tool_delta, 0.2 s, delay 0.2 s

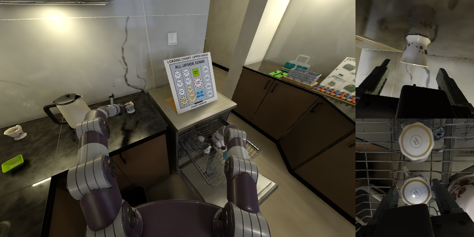R 251 843 570, -33 94 12, 74 18 64, 70. L -385 536 703, 11 48 87, -99 1 12, 94. Base. Head 0 43. Camera 1464, 0 68 73, 100 0 0

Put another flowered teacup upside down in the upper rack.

R504499450 L501500552 B500500500
